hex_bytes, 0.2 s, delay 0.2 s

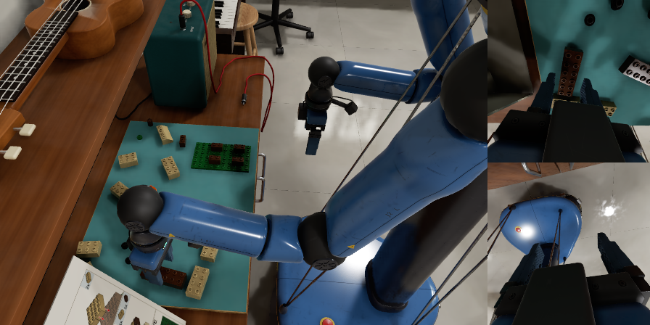R 200 769 761, 0 100 0, 8 0 100, 94. L -166 749 353, 0 100 0, 27 0 96, 45. Base. Camera 1510, 1 76 65, 100 -1 0

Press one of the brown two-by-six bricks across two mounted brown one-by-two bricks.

8008008008008008000008007FD875800800800849800800800
